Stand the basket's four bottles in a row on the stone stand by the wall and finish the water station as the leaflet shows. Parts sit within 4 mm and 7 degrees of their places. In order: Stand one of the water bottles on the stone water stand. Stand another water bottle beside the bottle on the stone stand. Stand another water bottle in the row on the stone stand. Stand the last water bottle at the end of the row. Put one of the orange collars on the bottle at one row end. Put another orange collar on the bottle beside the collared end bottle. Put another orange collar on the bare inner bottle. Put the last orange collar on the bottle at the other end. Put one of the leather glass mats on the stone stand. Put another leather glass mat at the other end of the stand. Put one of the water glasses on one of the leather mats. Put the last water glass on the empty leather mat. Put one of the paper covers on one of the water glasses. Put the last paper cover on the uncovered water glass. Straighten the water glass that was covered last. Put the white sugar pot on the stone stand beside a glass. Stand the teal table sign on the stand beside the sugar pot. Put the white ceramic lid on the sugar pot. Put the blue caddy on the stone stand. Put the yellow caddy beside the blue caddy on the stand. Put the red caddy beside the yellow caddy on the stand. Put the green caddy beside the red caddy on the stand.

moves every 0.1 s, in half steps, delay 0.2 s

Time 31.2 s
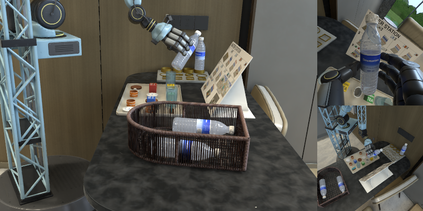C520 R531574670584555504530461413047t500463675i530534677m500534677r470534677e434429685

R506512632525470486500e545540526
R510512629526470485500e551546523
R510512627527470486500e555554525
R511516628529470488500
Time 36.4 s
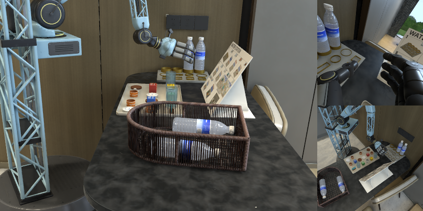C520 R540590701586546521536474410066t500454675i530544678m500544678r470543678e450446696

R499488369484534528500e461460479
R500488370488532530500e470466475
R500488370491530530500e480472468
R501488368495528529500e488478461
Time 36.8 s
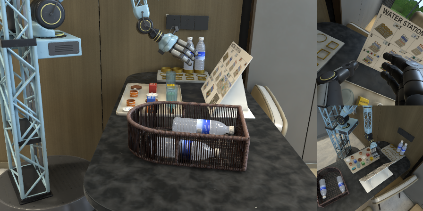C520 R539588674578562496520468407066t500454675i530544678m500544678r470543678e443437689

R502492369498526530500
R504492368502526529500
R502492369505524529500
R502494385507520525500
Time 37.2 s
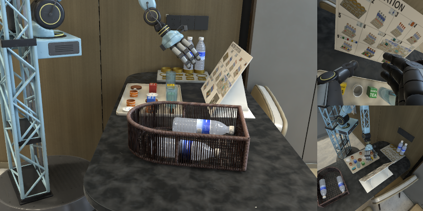C520 R539587646562576481509469405066t500454675i530544678m500544678r470543678e443433678

R501494403506514521500
R501496413508512519500
R501496413509512518500
R501498410511512517500e516506432
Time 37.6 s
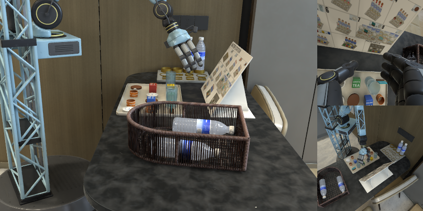C520 R539586623545586478501475403066t500454675i530544678m500544678r470543678e445431662

R500498409512510516500e520512441
R501500398516510518500e529520442
R502500382520510520500e536528432
R503502376524510517500e535534415
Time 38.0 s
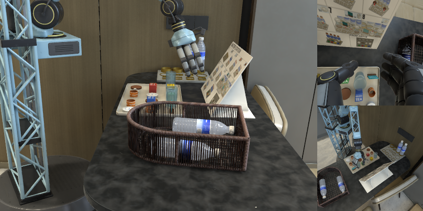C520 R539585604532593482496483402066t500454675i530544678m500544678r470543678e450434649

R502502382524508517500e532538407
R500504386524508514500
R502506385525506513500
R501510380527506512500
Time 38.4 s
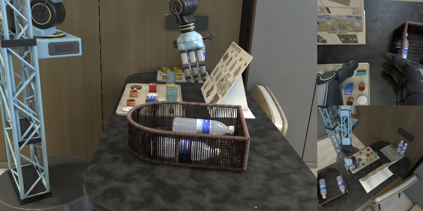C520 R539586577517598499490500401066t500454675i530544678m500544678r470543678e457442630

R499514379529504511500
R499516379530502509500
R499522384531502507500
R499528392528502503500
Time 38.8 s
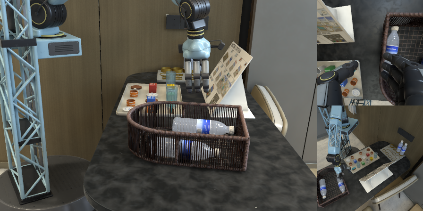C520 R539588555510598516486517402066t500454675i530544678m500544678r470543678e463457606

R499538402524502502500
R500550416517500502500
R500558442510500500500
R502556473
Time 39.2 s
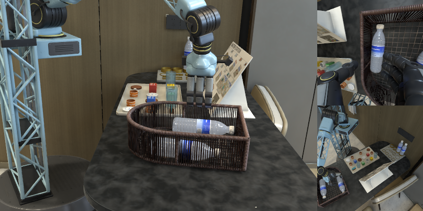C520 R538595533506594534484535408066t500454675i530544678m500544678r470543678e465479584

R499542493
R501524502
R501510502
hold
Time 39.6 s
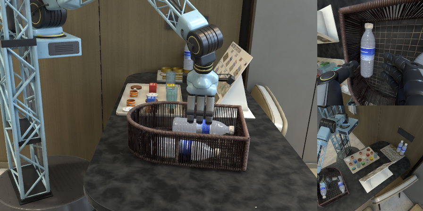C520 R538605527506593537484538409066t500454675i530544678m500544678r470543678e466488579

hold
R502520509
R504540515
R505550519500502500500
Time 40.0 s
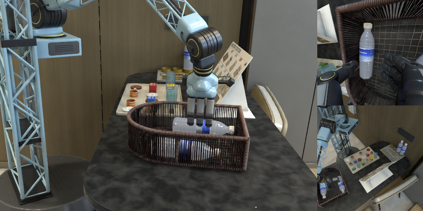C520 R539606527507593537484538409066t500454675i530544678m500544678r470543678e466488579

R505546519
R504538518
R503528510
R499510493
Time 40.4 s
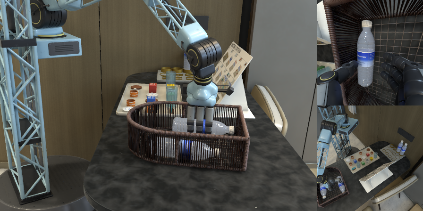C520 R539616531507593537483538409066t500454675i530544678m500544678r470543678e468492580

R494496476
R493492468
R494494469t500502500
R495492481t500502501
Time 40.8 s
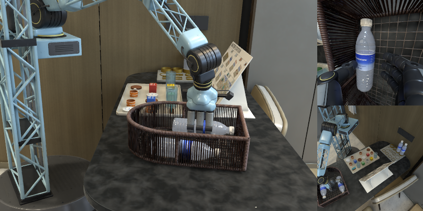C520 R539617529507593537483538409068t500453675i530544678m500544678r470543678e468494578

R496488495t500502501
R500494513498500501500
R502504522496500501500
R502514526496500501500
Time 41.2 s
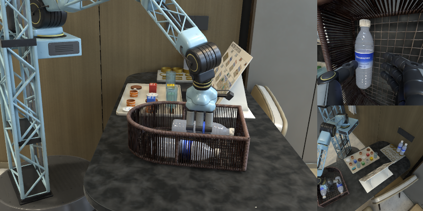C520 R538616526507593537483538409066t500455676i530544678m500544678r470543678e467494577

R500514526496500501500t500499499
R500516520
R501518514t500502499i500499500m500499500r500499500
R501516507t500506500i500495500m500495500r500495500
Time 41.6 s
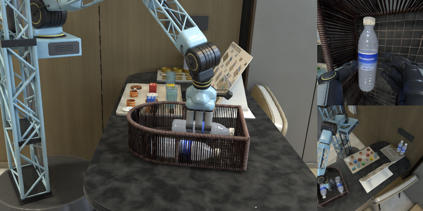C520 R539619532507594534483535408066t500454676i530544678m500544678r470543678e469491581

Rt500509500i500492500m500492500r500492500
Rt500511500i500489500m500489500r500489500
R498502501t500500501i500494500m500494500r500494500
Rt500506499i500499500m500499500r500499500
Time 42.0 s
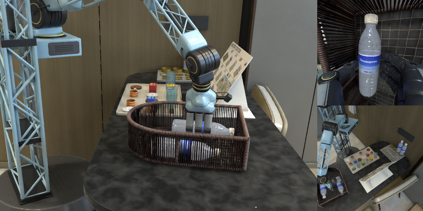C520 R539621533506594534483535408056t500459676i530538678m500538678r470538678e469492581

Rt500516496i500496499m500496499r500496499
Rt500526493i500491498m500491498r500491498
Rt500525493r500490498
R499498498t500526493i500486497m500486497r500486497
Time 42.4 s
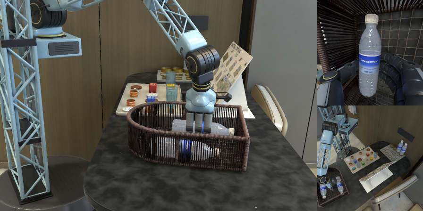C520 R539621533507594534483535408052t500461676i530537678m500537678r470537678e469492581

R495474494r500485497
R491442489t500524493i500485497m500485497
R487406487
R485384491497500500500
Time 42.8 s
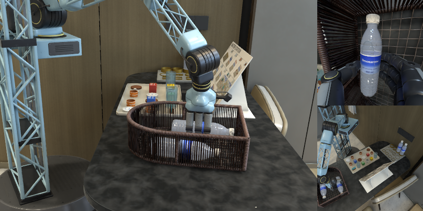C520 R538618532506594534483535408048t500465675i530536678m500536678r470536678e468489582

R483384511493500501500
R481392535490500500500
R482412562483498501500
R485432578477498500500
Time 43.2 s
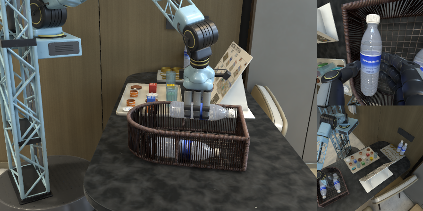C520 R535596532507595531483531407048t500464675i530536678m500536678r470536678e463470589

R487446594476496498500
R486452602474496495500
R485458608471496495500
R486464609472494494500
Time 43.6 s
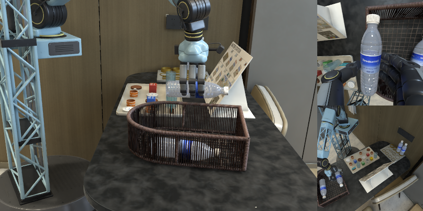C520 R532583549508598515485516403048t500464675i530536678m500536678r470536678e457449611

R488472605475494494500e457436597
R489476600477494493500
R489480597478492492500
R490482594480492490500
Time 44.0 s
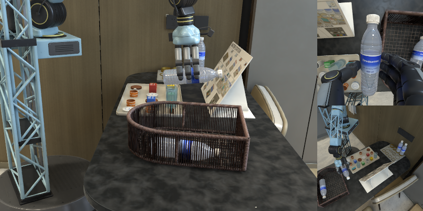C520 R529576573515599494489495401048t500464675i530536678m500536678r470536678e448434633

R490486589483492491500
R491488583485492491500
R492490577487492490500
R492490575487492490500
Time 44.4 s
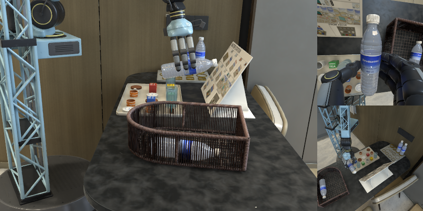C520 R527574589522596483494484402048t500464675i530536678m500536678r470536678e440427649

R491492573487492490500
R492494572490490490500
R493494569491490489500
R493494566491492489500
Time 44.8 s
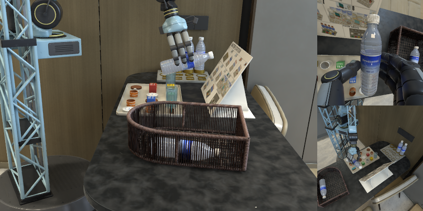C520 R526572605531592476498475403048t500464675i530535678m500536678r470536678e434424661

R491494570491492489500
R491496573491490489500
R494496573493488488500
R493498576493488485500
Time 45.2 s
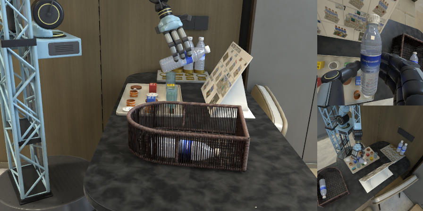C520 R525572621541587472503468405048t500464675i530535678m500535678r470536678e429423674

R490498589494484482500
R488500605494482479500e466500554
R490500617496478475500e467500546
R489502625498476474500e473500536
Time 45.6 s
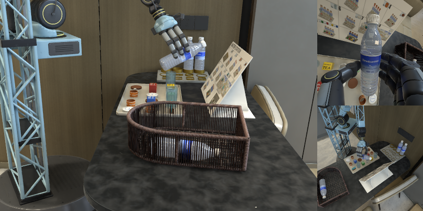C520 R524571637553581473508464407048t500464675i530535678m500535678r470536678e422423685

R488504631502472473500e482502526
R488504631506470472500e495506519
R491508631510468474500e508514517
R494510632513468475500
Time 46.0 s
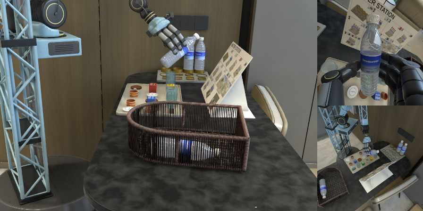C520 R522572664571568484517461410048t500464675i530535678m500535678r470535678e418424693

R494510632518466474500
R494512632522466476500
R495516631526464478500
R500518630528464478500e564558544
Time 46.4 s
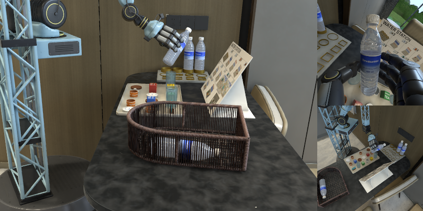C520 R521574692584554508531465412048t500464675i530535678m500535678r470535678e424429699

R501520628530462479500e570570547
R501522628534462481500e574578546
R505524628536460485500
R508530628537460486500
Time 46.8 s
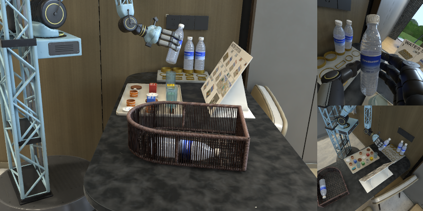C520 R521577721585536539549475416048t500464675i530535678m500535678r470535678e437442709

R511534625539460488500e585608535
R513540624541462491500e581616536
R521548618536466495500e571618533
R530556606525476496500
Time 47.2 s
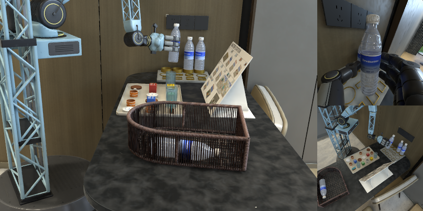C520 R522583749573514567569491428048t500464675i530535678m500535678r470535678e453463717

R532558584515486496500
R530548555
R523534530
R514516512
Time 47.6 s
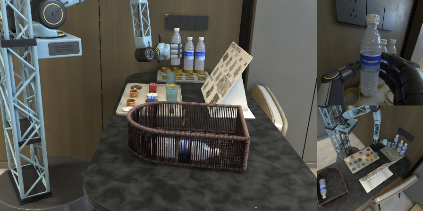C520 R527594770562500578578500438048t500464675i530535678m500535678r470535678e462482723

R507506502
hold
hold
hold
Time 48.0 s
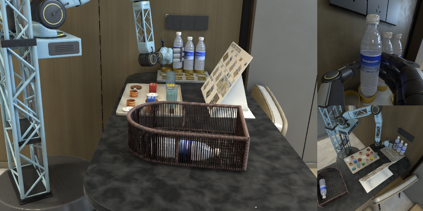C520 R530598773562500578578500438048t500464675i530535678m500535678r470535678e463485723

hold
R498506504502500499500
R497514510503500498500
R497522510
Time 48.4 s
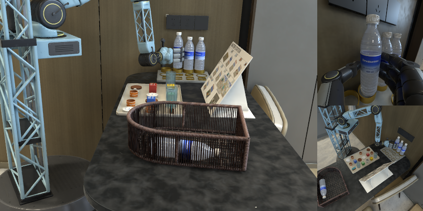C520 R530598773562500578578500438048t500464675i530535678m500535678r470535678e463485723

R498522504e504530512
R499518498
R500514500t500517496i500490498m500490498r500489498
R499508498t500506499i500496499m500496499r500496499
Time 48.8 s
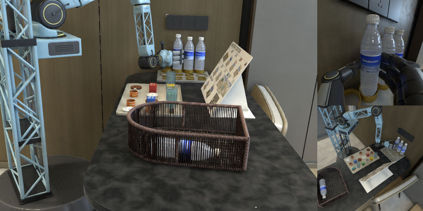C520 R530603774562498578578500438048t500464675i530535678m500535678r470535678e464491725

R499504498t500499500i500501500m500501500r500501500
hold
Ri500501500m500501500r500501500
Rt500500499i500501500m500501500r500501500
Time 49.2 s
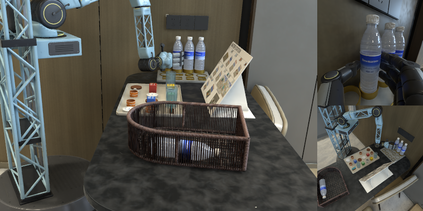C520 R530605774562498578578500438052t500461676i530537678m500537678r470537678e464492725

Rt500498500i500503500m500503500r500503500
Rt500494500i500507500m500507500r500507500
Rt500492500
Rt500494500i500504500m500504500r500504500
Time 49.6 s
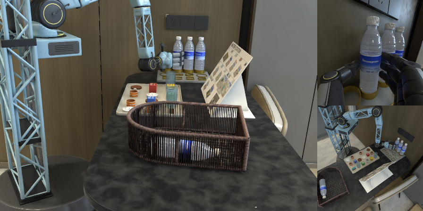C520 R530604774562498578578500438056t500460676i530539678m500539678r470539678e464492725

Rt500497500i500501500m500501500r500501500
R499498496
R492486481
R485472461498500501500
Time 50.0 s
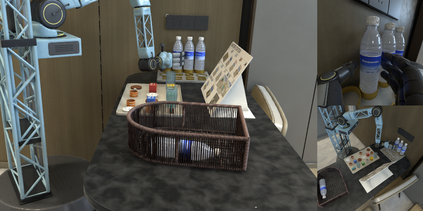C520 R530604774562498578578500438066t500454676i530544678m500544678r470544678e464492725

R483466427492504503500
R486468397486510508500e488434469
R489470375479518512500e479420466
R490474371473522514500e471408462
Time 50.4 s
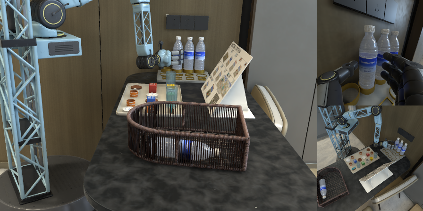C520 R527599763564502577577499436066t500454676i530544678m500544678r470544678e463482720

R494476368469524516500e465406461
R495478367468524517500e459410461
R495480367468526517500e458414459
R495482367469526516500e456420460
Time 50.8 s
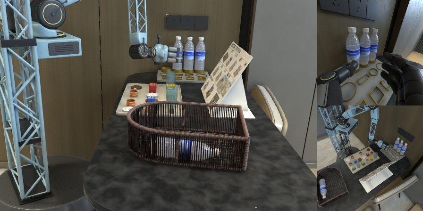C520 R525594735573524564567493426066t500454676i530544678m500544678r470544678e456463712

R498482367471526518500e455426459
R496484368471528518500e455432459
R498484367472528517500e458438462
R498486367474528515500e460446465
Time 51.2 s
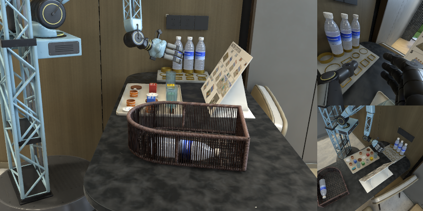C520 R524591707579544543554484418066t500454676i530544678m500544678r470544678e448448703

R500488366475528517500e463454465
R500488366476528518500e467460467
R500488366478528517500e474466470
R500488366478528517500e481472472
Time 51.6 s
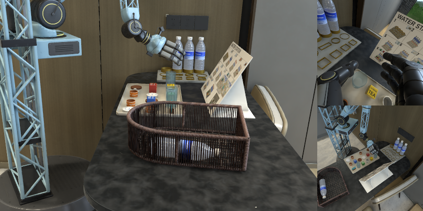C520 R523589678579559519540474412066t500454676i530544678m500544678r470544678e442439695

R501490365479526516500e488480474
R502492366481526518500e496486475
R502492366482528516500e502492476
R502490366485528517500e509496475
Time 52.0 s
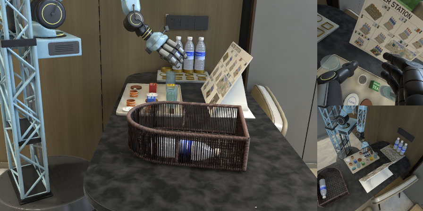C520 R523587650573568496528465410066t500454676i530544678m500544678r470544678e440434689

R501494365485528517500e516502472
R503494364487526515500e523504467
R503496364489526516500e526508462
R503496364491526517500e530508454
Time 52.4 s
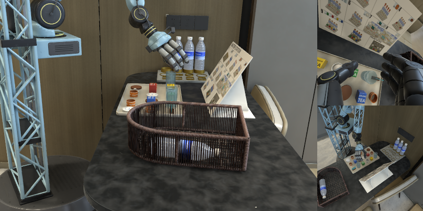C520 R522586622562575476515459410066t500454676i530544678m500544678r470544678e443434681

R503496364492526519500e533510444
R504496365494526518500e532510437
R503498371495524516500
R504500378497522515500
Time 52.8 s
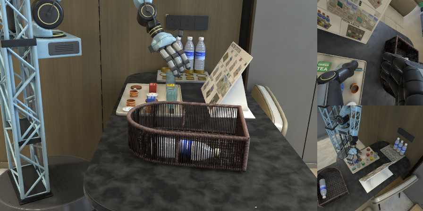C520 R522585593546580462504455411066t500454676i530544678m500544678r470544678e449435668

R502500385497522515500
R502502392498520514500
R503502394498518514500e527522431
R503504381499520516500e533532429
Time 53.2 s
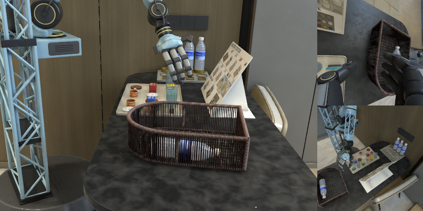C520 R523586567530584454495453412066t500454676i530544678m500544678r470544678e454437651

R505510372502522519500e537542418
R504514365502524519500e538552409
R502516366503522520500e540560408
R504522368503522520500e542572407
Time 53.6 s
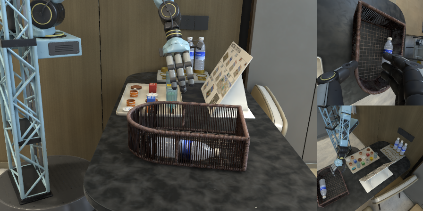C520 R523587541512587452487453413066t500454676i530544678m500544678r470544678e462446633

R503532374504520518500
R503546394501514512500
R503554422501508507500
R502554460
